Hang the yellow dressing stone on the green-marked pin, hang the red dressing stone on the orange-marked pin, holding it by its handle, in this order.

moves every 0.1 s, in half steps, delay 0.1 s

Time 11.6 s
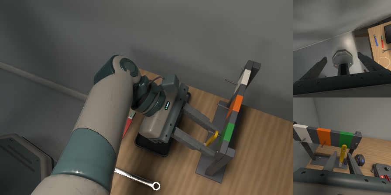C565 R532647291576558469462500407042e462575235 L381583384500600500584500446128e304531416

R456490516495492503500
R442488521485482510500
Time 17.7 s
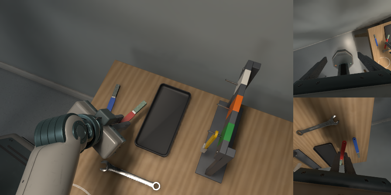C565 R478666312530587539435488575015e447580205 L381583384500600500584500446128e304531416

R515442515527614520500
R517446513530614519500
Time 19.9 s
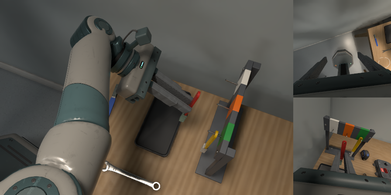C565 R520645313575559470468494405015e465581251 L381583384500600500584500446128e304531416

R512498493
hold
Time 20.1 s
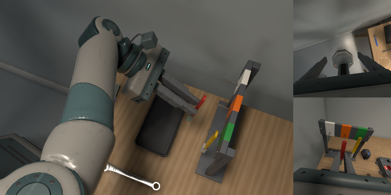C565 R523645312576557468462500408015e465581252 L381583384500600500584500446128e304531416

R501496498
hold
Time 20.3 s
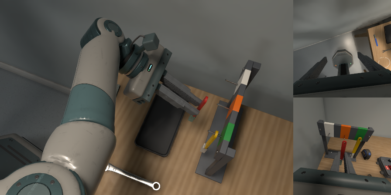C565 R524645311576557469461501408015e465582251 L381583384500600500584500446128e304531416

hold
hold
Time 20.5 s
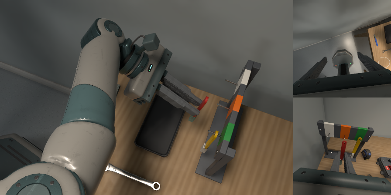C565 R524645311576557468461501408015e465582251 L381583384500600500584500446128e304531416

hold
R499496498
R501498496
R506498495
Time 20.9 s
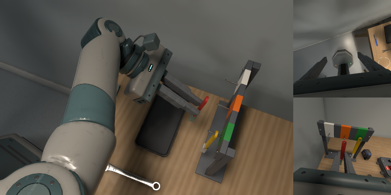C565 R524645311576557469461501408015e465581251 L381583384500600500584500446128e304531416

R507498496499500502500
R509498496
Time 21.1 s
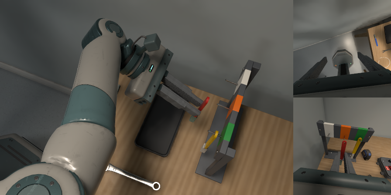C565 R525645311576557468461501408015e465582251 L381583384500600500584500446128e304531416

R509498496
R510498495502500501500
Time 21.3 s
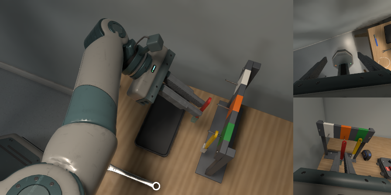C565 R526646311575558468461500408015e465581251 L381583384500600500584500446128e304531416

R510498495
R510498495
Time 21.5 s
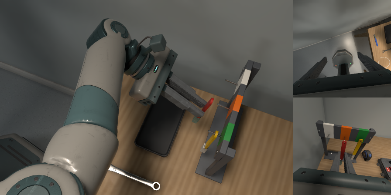C565 R527646311575558468461500408015e465581251 L381583384500600500584500446128e304531416

R508500494
R508500494
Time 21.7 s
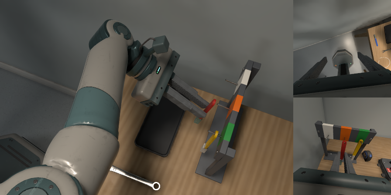C565 R528646310575558469461501408015e465581250 L381583384500600500584500446128e304531416

R510498495
R510498495
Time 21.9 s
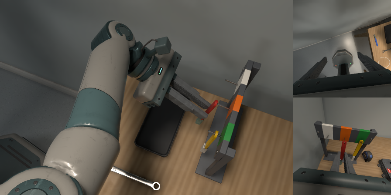C565 R529646310575558469461501408015e465582250 L381583384500600500584500446128e304531416

R510498495499500498500
R508498494497500495500
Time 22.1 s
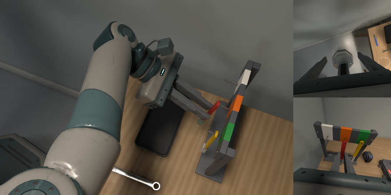C565 R530646309575558469461501408015e465582250 L381583384500600500584500446128e304531416

R510498495498500493500
R510500495498500493500
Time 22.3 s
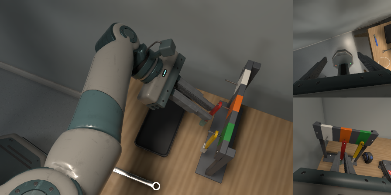C565 R532646309576557468461500408015e465582250 L381583384500600500584500446128e304531416

R510500495498500493500
R508500494
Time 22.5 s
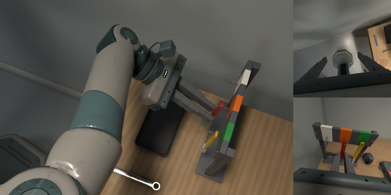C565 R533647308577555468461501408015e465582250 L381583384500600500584500446128e304531416

R507498496497500495500
R506498495
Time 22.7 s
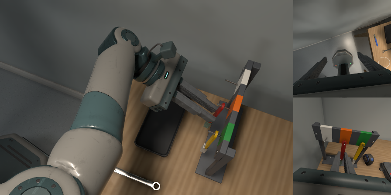C565 R534647308578554467461500408015e465583251 L381583384500600500584500446128e304531416

hold
R499496498501500498500
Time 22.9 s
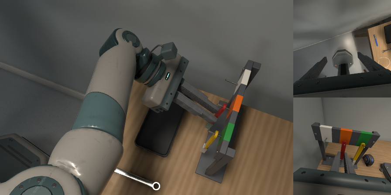C565 R534647307578553467461500408015e465583251 L381583384500600500584500446128e304531416

hold
hold
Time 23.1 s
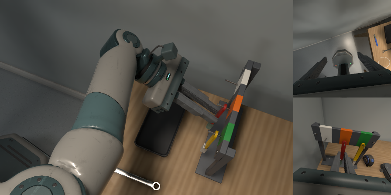C565 R535647307579552467461500408015e465583251 L381583384500600500584500446128e304531416

R496496499500500500527
hold
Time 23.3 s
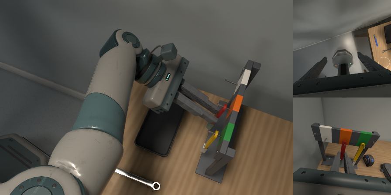C565 R535647307579552467461501408015e465583251 L381583384500600500584500446128e304531416

hold
hold
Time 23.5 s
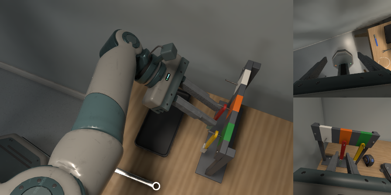C565 R535647307579552467461500408042e465583251 L381583384500600500584500446128e304531416

hold
R493496502
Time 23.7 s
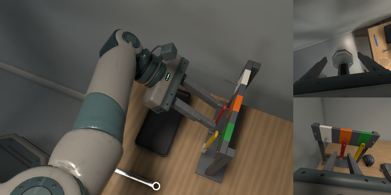C565 R535647307579552467461500408042e465583251 L381583384500600500584500446128e304531416

R488496505500500500508
R474490509e502496515
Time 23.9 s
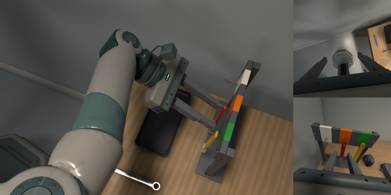C565 R535647307579552467461500408042e465583251 L381583384500600500584500446128e304531416

R458484515500500500517e502494515
R437472524e503492520
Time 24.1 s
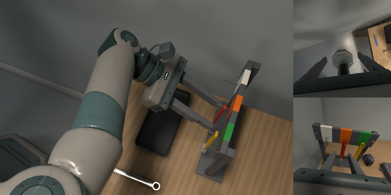C565 R532647308579552467461500408064e465582251 L381583384500600500584500446128e304531416

R420462531500500500516e503492520
R414456531e504488524
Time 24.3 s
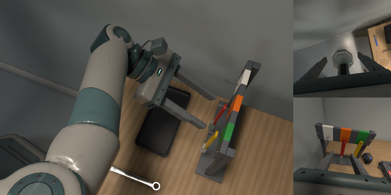C565 R529645310579552467461501408067e465582252 L381583384500600500584500446128e304531416

R418454531500500500507
R433460524
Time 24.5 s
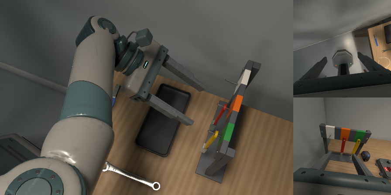C565 R521641313579553468462501408083e465581253 L381583384500600500584500446128e304531416

R451468517
R470480510
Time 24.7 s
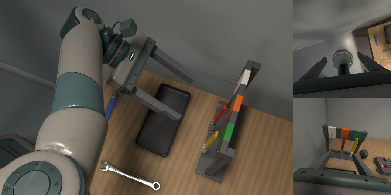C565 R515638316579552468462501408090e466580255 L381583384500600500584500446128e304532416

hold
hold
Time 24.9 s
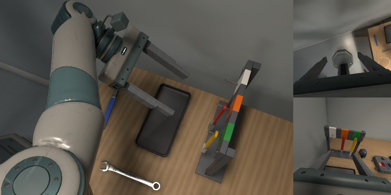C565 R512636317579552468462501408090e466579256 L381583384500600500584500446128e304532416

hold
hold
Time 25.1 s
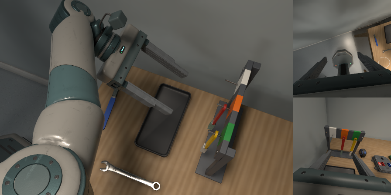C565 R512636317579552467461501408090e466579257 L381583384500600500584500446128e304532416

hold
hold
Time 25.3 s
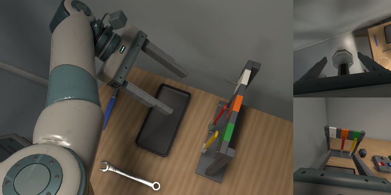C565 R512636317579552467461500408090e466579257 L381583384500600500584500446128e304532416

hold
hold
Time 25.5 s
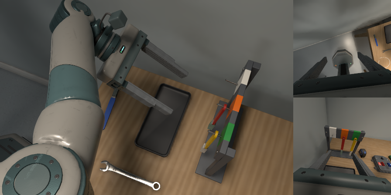C565 R512636317579552467461500408090e466579257 L381583384500600500584500446128e304532416

hold
hold
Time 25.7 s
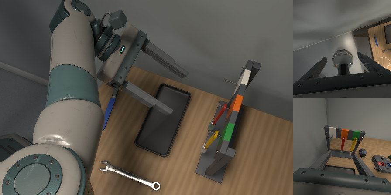C565 R512636317579552467461500408090e466579257 L381583384500600500584500446128e304532416

done
